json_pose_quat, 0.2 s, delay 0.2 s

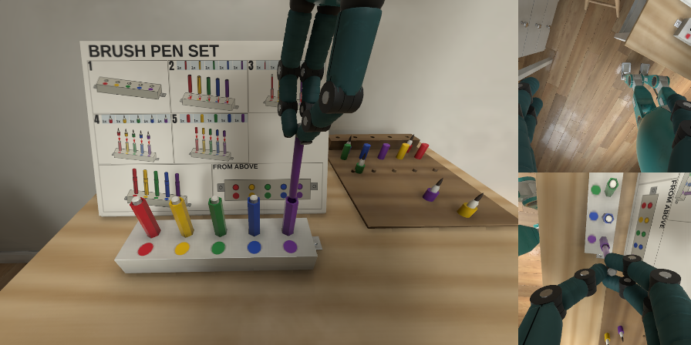R 325 -145 207, 7 4 -100, 97 -23 6, 0, tips 0 -6 145, 12 8 147, -12 4 146. L 313 358 418, 0 -1 -100, 1 -100 1, 126, tips 0 75 145, 12 -74 147, -12 -74 147. Base. Head -24 37. Camera 188 -36 277, 73 -33 -60, -41 -91 0
{"right": {"position": [0.325, -0.145, 0.207], "rotation": [0.004, 0.783, 0.621, 0.041], "gripper": 0.000, "thumb": [0.000, -0.006, 0.145], "index": [0.012, 0.008, 0.147], "middle": [-0.012, 0.004, 0.146]}, "left": {"position": [0.313, 0.358, 0.418], "rotation": [0.003, 1.000, 0.003, 0.001], "gripper": 0.126, "thumb": [0.000, 0.075, 0.145], "index": [0.012, -0.074, 0.147], "middle": [-0.012, -0.074, 0.147]}, "base": [0.000, 0.000, 0.000], "head": [-0.420, 0.640]}

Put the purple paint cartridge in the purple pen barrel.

{"right": {"position": [0.325, -0.145, 0.177], "rotation": [0.004, 0.783, 0.620, 0.042], "thumb": [0.000, -0.004, 0.145], "index": [0.012, 0.007, 0.146], "middle": [-0.012, 0.003, 0.146]}}
